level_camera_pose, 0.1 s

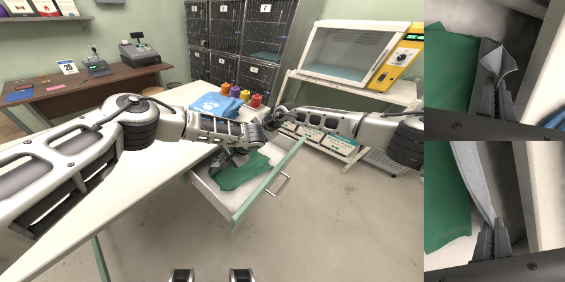R 183 438 498, -34 87 37, -58 -50 64, 3. L 41 438 371, -34 87 37, -58 -50 65, 3. Base. Head 0 43. Camera 1245, 0 68 73, 100 0 0
R546609374466587537442450564003 L510610343466587537442450565003 B500500500 E500500

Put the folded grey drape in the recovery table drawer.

R547613373468588535441452565001 L512613341468588536442452565002 E500499
